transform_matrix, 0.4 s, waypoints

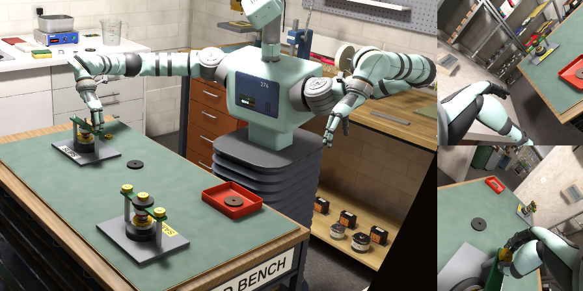R 572 -279 126, -1 -1 -100, 36 93 -1, 23, tips 13 23 104, 20 59 105, 6 58 105. L 397 459 282, 0 0 -100, -100 0 0, 81, tips 13 10 103, 18 -89 104, 3 -90 105. Camera 1548 996 767, -72 -57 -40, -64 76 7
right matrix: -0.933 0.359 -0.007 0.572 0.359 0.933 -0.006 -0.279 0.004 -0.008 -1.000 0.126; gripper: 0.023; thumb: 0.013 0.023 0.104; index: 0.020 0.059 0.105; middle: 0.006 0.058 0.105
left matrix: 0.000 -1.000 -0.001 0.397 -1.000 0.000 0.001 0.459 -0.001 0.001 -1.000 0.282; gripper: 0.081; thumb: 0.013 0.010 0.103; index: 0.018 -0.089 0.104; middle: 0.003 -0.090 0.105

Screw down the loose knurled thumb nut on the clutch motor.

right matrix: -0.306 0.952 -0.002 0.571 0.952 0.306 -0.003 -0.278 -0.002 -0.003 -1.000 0.125; gripper: 0.006; thumb: 0.014 0.035 0.101; index: 0.019 0.051 0.103; middle: 0.005 0.049 0.103
left matrix: 0.000 -1.000 -0.001 0.397 -1.000 0.000 0.002 0.460 -0.002 0.001 -1.000 0.282
